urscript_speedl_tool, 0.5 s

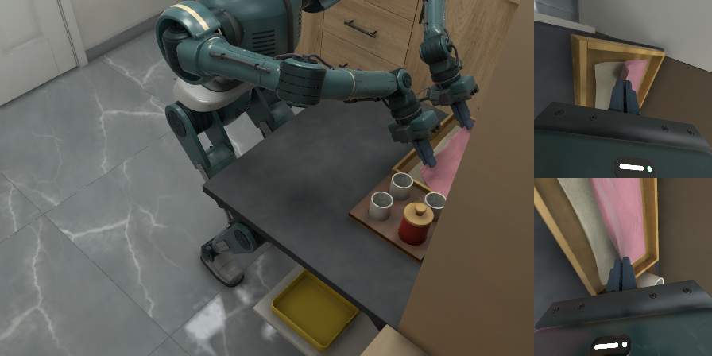R 388 951 916, 46 77 -44, 57 -64 -52, 2. L 510 951 1050, 47 77 -44, 57 -64 -52, 2. Base. Camera 1001, 0 74 67, 100 0 0

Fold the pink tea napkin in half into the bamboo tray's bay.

speedl(in_tool([-0.001, -0.031, -0.007, -0.07, 0.00, 0.00]), a=5) # right
rq_move(247) # right
speedl(in_tool([-0.001, -0.032, -0.007, -0.08, 0.00, 0.00]), a=5) # left
rq_move(242) # left
set_base([0.000, 0.000, 0.000])
